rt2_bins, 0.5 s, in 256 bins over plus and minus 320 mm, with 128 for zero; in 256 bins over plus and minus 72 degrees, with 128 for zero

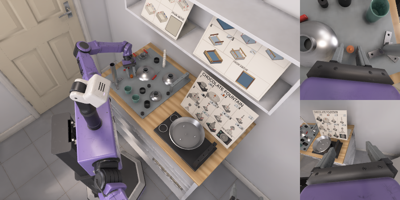R 609 -435 389, 55 65 -53, 77 -64 0, 94. L 294 550 34, 4 -50 -87, -100 -8 0, 39. Base. Camera 200 -490 1325, 12 52 -85, 98 -22 0

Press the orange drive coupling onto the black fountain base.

0 128 128 128 128 128 128 0 128 128 127 128 128 129 255 128 128 128
